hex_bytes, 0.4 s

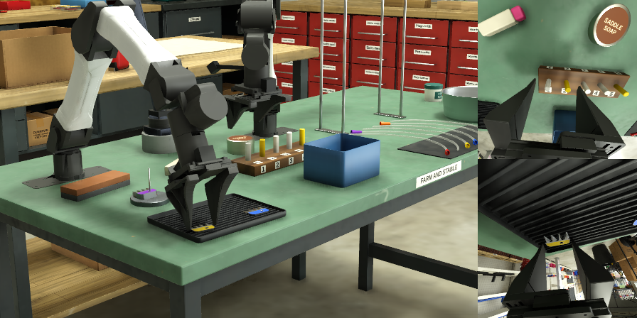R -74 468 1337, 26 87 -42, 86 0 52, 49. L 5 382 1780, -2 100 4, 77 -1 64, 75. Camera 490, 0 26 97, 100 1 0

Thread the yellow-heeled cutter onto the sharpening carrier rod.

8187F67E380981D7FC849800800800800800800000
